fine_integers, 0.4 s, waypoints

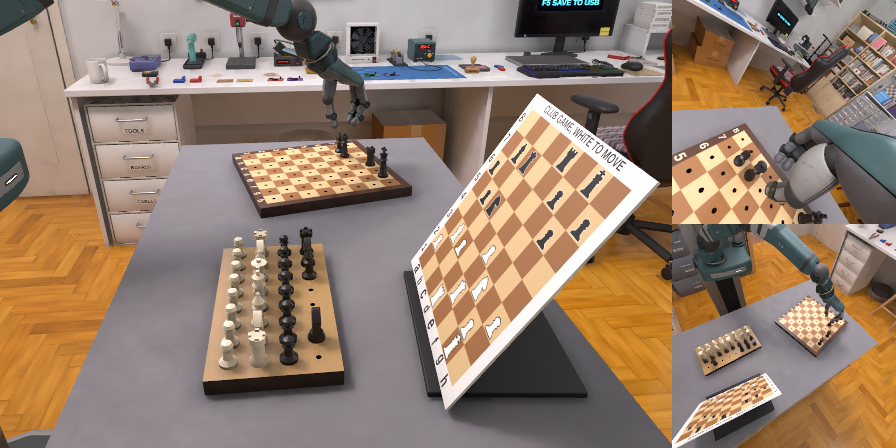R 678 420 957, 0 0 -100, 84 54 0, 26, tips 15 26 124, 24 68 125, 7 68 125. Camera 675 -660 1274, -1 89 -46, 100 1 0
67847,41986,95663,-15045,-27570,-61,2629,1505,2640,12444,2386,6787,12511,663,6752,12490

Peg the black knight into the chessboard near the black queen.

67394,32235,97177,-16508,-26742,27,1611,1612,3486,12195,2285,6396,12412,661,6387,12389
